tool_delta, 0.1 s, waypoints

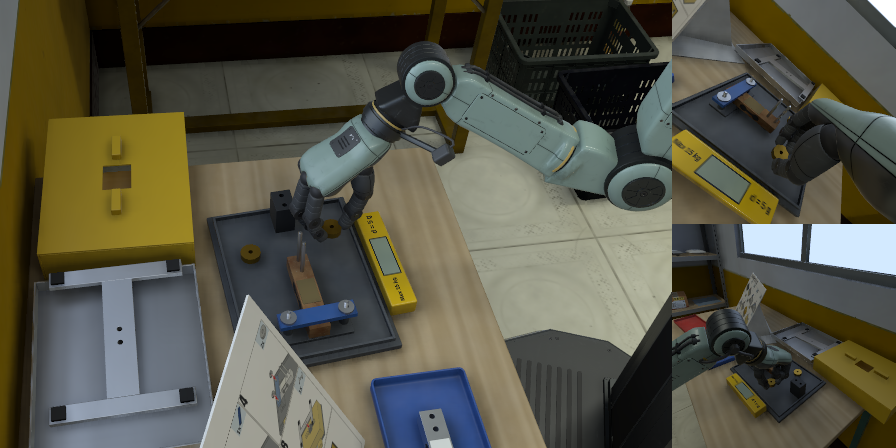R 64 888 808, 1 100 -1, -93 0 -37, 20, tips 20 38 148, 31 78 150, 8 75 149, -13 52 67. Base. Camera 951, 6 74 67, 100 -8 0

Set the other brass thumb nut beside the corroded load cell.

R501500529500499500486t502515496i499491498m500494498r500499500 B500500500
